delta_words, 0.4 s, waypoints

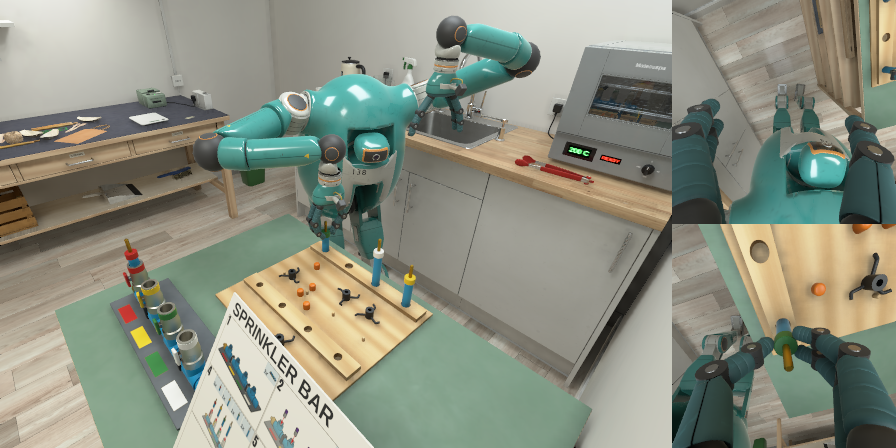R -18 549 831, -5 100 -3, -87 -6 -49, 19, tips 0 -19 145, 12 17 146, -12 18 146. L 280 304 984, 0 100 0, -94 0 -35, 126, tips 0 75 145, 12 -74 147, -12 -74 147. Base. Camera 635, 1 53 84, 100 -2 0

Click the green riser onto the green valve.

R left 1 up 6 tipaway 1 close 18t500512496i500491497m500489496 L left 1 down 1 B501500500
